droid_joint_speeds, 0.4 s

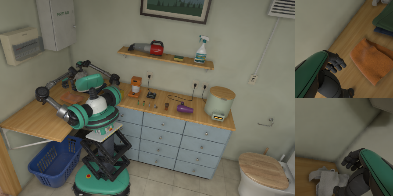R joints 110 58 -74 79 50 -58 41, 742 -399 1050, 44 -11 -89, 86 -23 45, 54, tips 15 12 124, 21 82 125, 4 82 125, -13 82 121, -28 84 110. L joints 134 20 -80 103 89 -99 83, 450 -42 1062, -8 0 -100, -100 1 8, 55, tips 15 -12 124, 21 -82 125, 4 -82 125, -13 -82 122, -28 -84 109. Torso joints 138. Base. Camera -945 987 2011, 41 -75 -52, -84 -53 10

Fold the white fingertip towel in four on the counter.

[0.02, -0.32, -0.24, -0.28, -0.48, -0.12, 0.59, 0.48, 0.000, 0.006, 0.000, 0.000, -0.003, 0.000, 0.000, 0.000, 0.000, 0.000, -0.003, 0.000, 0.000, -0.003, 0.000, 0.01, 0.00, 0.01, -0.01, 0.01, -0.01, 0.00, 0.42, 0.000, 0.000, 0.000, 0.000, 0.000, 0.000, 0.000, 0.000, 0.000, 0.000, 0.000, 0.000, 0.000, 0.000, 0.000, -0.004, 0.000, 0.000, 0.000]
